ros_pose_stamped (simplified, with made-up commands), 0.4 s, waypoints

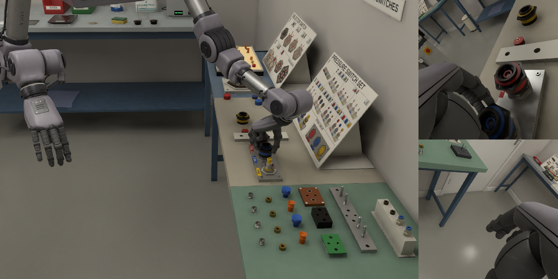R 350 -300 213, 0 0 -100, 100 0 0, 96, tips 15 -12 123, 26 105 124, 5 106 125, -16 106 122, -40 102 103. L 434 340 61, 0 0 -100, 96 27 0, 48, tips 15 -14 124, 23 -77 125, 5 -77 125, -12 -43 56, -28 -40 51. Base. Camera 1361 -521 781, -72 49 -49, 56 83 1
right_pose: {position: {x: 0.3500, y: -0.3000, z: 0.2135}, orientation: {x: -0.707, y: -0.708, z: 0.000, w: 0.000}}
right_gripper: {position: 0.0960}
right_thumb: {thumb_x: 0.0150, thumb_y: -0.0121, thumb_z: 0.1230}
right_index: {index_x: 0.0259, index_y: 0.1055, index_z: 0.1244}
right_middle: {middle_x: 0.0050, middle_y: 0.1064, middle_z: 0.1253}
right_ring: {ring_x: -0.0161, ring_y: 0.1063, ring_z: 0.1217}
right_little: {little_x: -0.0397, little_y: 0.1021, little_z: 0.1032}
left_pose: {position: {x: 0.4337, y: 0.3402, z: 0.0610}, orientation: {x: 0.604, y: 0.797, z: 0.001, w: 0.001}}
left_gripper: {position: 0.0478}
left_thumb: {thumb_x: 0.0149, thumb_y: -0.0144, thumb_z: 0.1244}
left_index: {index_x: 0.0233, index_y: -0.0775, index_z: 0.1250}
left_middle: {middle_x: 0.0050, middle_y: -0.0769, middle_z: 0.1254}
left_ring: {ring_x: -0.0118, ring_y: -0.0427, ring_z: 0.0556}
left_little: {little_x: -0.0278, little_y: -0.0404, little_z: 0.0506}
base: {forward: 0.0000, left: 0.0000, turn_left: 0.000}

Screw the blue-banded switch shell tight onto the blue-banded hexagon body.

right_pose: {position: {x: 0.3501, y: -0.2999, z: 0.2135}, orientation: {x: -0.706, y: -0.708, z: 0.001, w: -0.001}}
right_thumb: {thumb_x: 0.0150, thumb_y: -0.0120, thumb_z: 0.1231}
right_index: {index_x: 0.0259, index_y: 0.1054, index_z: 0.1244}
right_middle: {middle_x: 0.0050, middle_y: 0.1063, middle_z: 0.1253}
right_ring: {ring_x: -0.0161, ring_y: 0.1062, ring_z: 0.1218}
right_little: {little_x: -0.0397, little_y: 0.1020, little_z: 0.1032}
left_pose: {position: {x: 0.4343, y: 0.3407, z: 0.0620}, orientation: {x: 0.479, y: 0.878, z: 0.001, w: 0.002}}
left_gripper: {position: 0.0555}
left_thumb: {thumb_x: 0.0150, thumb_y: -0.0091, thumb_z: 0.1244}
left_index: {index_x: 0.0238, index_y: -0.0830, index_z: 0.1251}
left_middle: {middle_x: 0.0050, middle_y: -0.0828, middle_z: 0.1254}
left_ring: {ring_x: -0.0117, ring_y: -0.0422, ring_z: 0.0571}
left_little: {little_x: -0.0275, little_y: -0.0400, little_z: 0.0508}
base: {forward: 0.0001, left: -0.0001, turn_left: 0.000}
